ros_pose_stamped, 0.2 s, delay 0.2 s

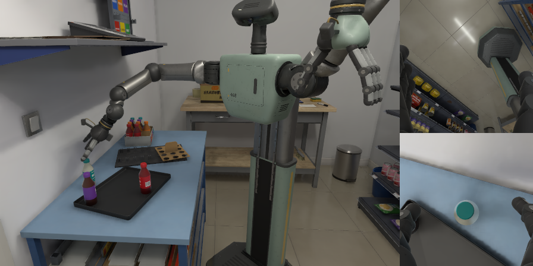R 652 -489 179, 58 -27 -77, -40 -91 1, 113, tips 0 -67 145, 23 100 132, 0 64 147, -23 103 129. L 385 456 541, 0 0 -100, 0 -100 0, 126, tips 0 76 145, 23 -74 147, 0 -74 147, -23 -74 147. Base. Camera 951 687 636, -61 -72 -32, -76 65 -1
right_pose: {position: {x: 0.6523, y: -0.4887, z: 0.1794}, orientation: {x: 0.920, y: -0.192, z: 0.332, w: 0.077}}
right_gripper: {position: 0.1129}
right_thumb: {thumb_x: 0.0000, thumb_y: -0.0668, thumb_z: 0.1450}
right_index: {index_x: 0.0230, index_y: 0.0999, index_z: 0.1317}
right_middle: {middle_x: 0.0000, middle_y: 0.0637, middle_z: 0.1467}
right_ring: {ring_x: -0.0230, ring_y: 0.1028, ring_z: 0.1291}
left_pose: {position: {x: 0.3852, y: 0.4561, z: 0.5413}, orientation: {x: -1.000, y: 0.000, z: -0.001, w: 0.000}}
left_gripper: {position: 0.1261}
left_thumb: {thumb_x: 0.0000, thumb_y: 0.0757, thumb_z: 0.1449}
left_index: {index_x: 0.0230, index_y: -0.0741, index_z: 0.1465}
left_middle: {middle_x: 0.0000, middle_y: -0.0741, middle_z: 0.1465}
left_ring: {ring_x: -0.0230, ring_y: -0.0741, ring_z: 0.1465}
base: {forward: 0.0000, left: 0.0000, turn_left: 0.000}

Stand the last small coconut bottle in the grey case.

right_pose: {position: {x: 0.6513, y: -0.4868, z: 0.1777}, orientation: {x: 0.922, y: -0.179, z: 0.336, w: 0.071}}
right_gripper: {position: 0.0861}
right_thumb: {thumb_x: 0.0000, thumb_y: -0.0551, thumb_z: 0.1452}
right_index: {index_x: 0.0230, index_y: 0.1021, index_z: 0.1298}
right_middle: {middle_x: 0.0000, middle_y: 0.0457, middle_z: 0.1467}
right_ring: {ring_x: -0.0230, ring_y: 0.1027, ring_z: 0.1292}
left_pose: {position: {x: 0.3852, y: 0.4562, z: 0.5413}, orientation: {x: -1.000, y: 0.000, z: -0.002, w: 0.000}}
base: {forward: -0.0001, left: -0.0001, turn_left: 0.000}
